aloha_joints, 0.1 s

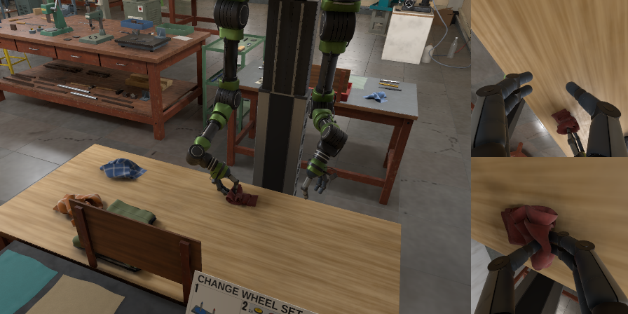R joints 5 -4 74 62 -94 65, 368 -88 827, -8 42 -90, 16 -89 -43, 5, tips 0 -20 144, 12 2 145, -12 3 147. L joints 18 -14 117 29 -76 132, 416 274 973, 0 0 -100, 87 -50 0, 52, tips 0 35 145, 12 -34 146, -12 -35 146. Torso joints 788. Base. Camera 1589 392 1832, -79 -30 -53, -37 93 3
[0.314, -0.243, 2.040, 0.514, -1.319, 2.303, 0.41, 0.000, 0.035, 0.145, 0.012, -0.034, 0.146, -0.012, -0.035, 0.146, 0.080, -0.074, 1.288, 1.081, -1.645, 1.140, 0.04, 0.000, -0.020, 0.144, 0.012, 0.002, 0.145, -0.012, 0.003, 0.147, 0.788, 0.000, 0.000, 0.000]

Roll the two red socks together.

[0.314, -0.244, 2.041, 0.514, -1.320, 2.303, 0.41, 0.000, 0.035, 0.146, 0.012, -0.034, 0.146, -0.012, -0.035, 0.146, 0.046, -0.100, 1.355, 1.039, -1.613, 1.188, 0.00, 0.000, 0.008, 0.131, 0.012, -0.018, 0.134, -0.012, -0.020, 0.133, 0.788, 0.000, 0.000, 0.000]
